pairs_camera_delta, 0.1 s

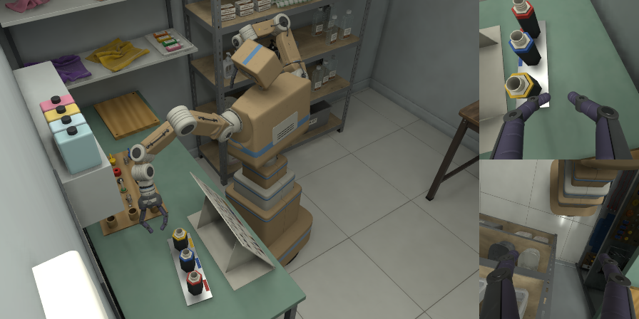R 7 -432 2177, 1 73 68, -68 50 -53, 126, tips 0 -74 146, 0 74 147. L -331 274 1585, 17 96 23, -95 22 -23, 27, tips 0 22 146, 0 -22 147. Base. Camera 1400, -1 -73 -68

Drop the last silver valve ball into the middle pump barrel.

R: position x=+0 y=+0 z=+0 rotation rx=-0.1 ry=+0.0 rz=-0.1 index index_x=+0 index_y=+0 index_z=+0 | L: position x=-35 y=-22 z=+38 rotation rx=+1.6 ry=+0.1 rz=+0.8 grip=+1 thumb thumb_x=+0 thumb_y=+0 thumb_z=+0 index index_x=+0 index_y=+0 index_z=+0 | base forward=+0 left=+0 turn_left=+0.0
